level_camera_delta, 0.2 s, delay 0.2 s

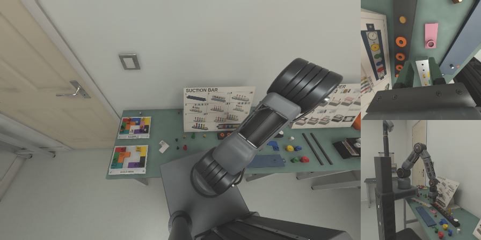R 382 699 321, -1 100 0, 45 1 -89, 37. Base. Camera 785, 0 84 54, 100 0 0

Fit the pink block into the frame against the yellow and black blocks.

R531531482500516499500 B500500500
